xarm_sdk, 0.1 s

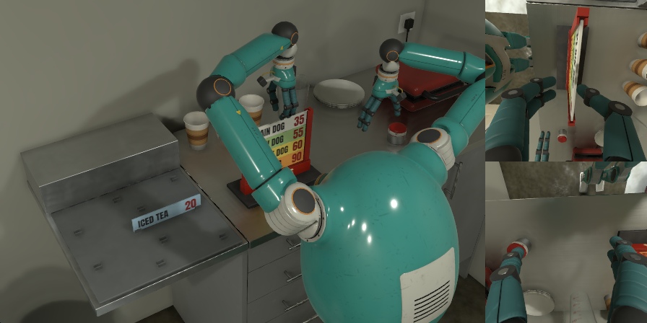R 329 -329 185, 0 0 -100, 0 100 0, 126, tips 0 -75 146, 12 74 147, -12 74 147. L 400 11 290, 0 1 -100, 100 -1 0, 31, tips 0 25 145, 12 -23 146, -12 -23 147. Base. Camera -779 887 1199, 68 -43 -60, -53 -85 0
right.set_servo_cartesian([328.8, -329.1, 185.1, 179.9, 0.0, -179.9])
right.set_gripper_position(850)
right.move_thumb(0.0, -74.9, 145.6)
right.move_index(11.5, 73.6, 146.7)
right.move_middle(-11.5, 73.6, 146.7)
left.set_servo_cartesian([399.9, 11.5, 290.2, 180.0, -0.4, 89.5])
left.set_gripper_position(209)
left.move_thumb(0.0, 24.8, 145.4)
left.move_index(11.5, -23.2, 146.5)
left.move_middle(-11.5, -23.4, 146.7)
base.move(0.0, 0.0, 0.0)

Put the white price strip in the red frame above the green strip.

right.set_servo_cartesian([328.6, -328.7, 186.1, 179.9, 0.1, -179.9])
left.set_servo_cartesian([361.2, 33.7, 298.2, 180.0, -0.4, 89.5])
left.set_gripper_position(336)
left.move_thumb(0.0, 33.8, 145.2)
left.move_index(11.5, -33.6, 146.3)
left.move_middle(-11.5, -33.4, 146.5)
